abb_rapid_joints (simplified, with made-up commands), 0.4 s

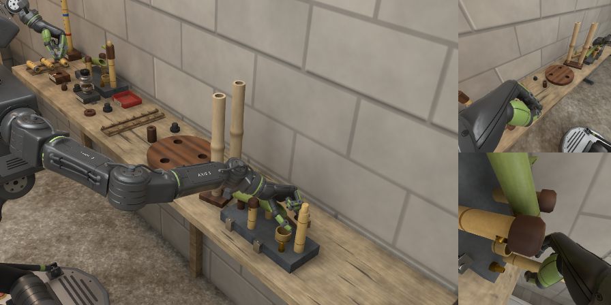R joints 74 74 -85 70 29 -44 7, 535 -705 114, 0 -82 -57, 100 2 -3, 37, tips 15 21 125, 24 72 125, 7 72 125, -10 41 60, -21 39 54. L joints 133 94 -100 117 124 -78 21, 332 299 313, -18 -48 -86, -94 34 1, 0, tips 15 -41 124, 23 -50 125, 6 -49 125, -10 -42 60, -22 -40 55. Torso joints 348. Base. Camera -280 -1347 971, 56 64 -53, 77 -64 4
T_ROB_R: MoveAbsJ [74.4,73.6,-85.2,70.2,29.0,-44.4,7.2], v10, fine, tool0;
T_ROB_R: g_MoveTo 36.6;
T_ROB_R: Set_thumb [14.6,20.6,124.5];
T_ROB_R: Set_index [23.9,72.2,125.5];
T_ROB_R: Set_middle [6.6,72.2,125.5];
T_ROB_R: Set_ring [-10.0,40.8,60.2];
T_ROB_R: Set_little [-21.3,39.0,54.0];
T_ROB_L: MoveAbsJ [132.7,94.1,-99.7,117.0,123.6,-78.0,21.3], v10, fine, tool0;
T_ROB_L: g_MoveTo 0.0;
T_ROB_L: Set_thumb [15.1,-41.2,124.0];
T_ROB_L: Set_index [23.5,-50.0,125.4];
T_ROB_L: Set_middle [5.8,-49.4,125.0];
T_ROB_L: Set_ring [-10.1,-41.7,60.2];
T_ROB_L: Set_little [-21.6,-40.5,54.9];
Set_torso [347.7];
Set_base [0.0,0.0,0.0];

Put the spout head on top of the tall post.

T_ROB_R: MoveAbsJ [75.4,74.2,-84.3,74.6,28.6,-48.5,7.5], v60, fine, tool0;
T_ROB_R: g_MoveTo 37.0;
T_ROB_R: Set_thumb [14.6,21.0,124.5];
T_ROB_R: Set_index [23.9,72.6,125.5];
T_ROB_R: Set_middle [6.6,72.5,125.4];
T_ROB_R: Set_ring [-10.0,39.9,65.2];
T_ROB_R: Set_little [-21.4,39.1,59.8];
T_ROB_L: Set_thumb [15.4,-43.7,123.1];
T_ROB_L: Set_index [22.9,-47.6,124.5];
T_ROB_L: Set_middle [5.8,-48.5,124.6];
T_ROB_L: Set_ring [-10.2,-41.7,60.1];
T_ROB_L: Set_little [-21.2,-40.5,55.1];
Set_base [0.1,-0.2,0.0];
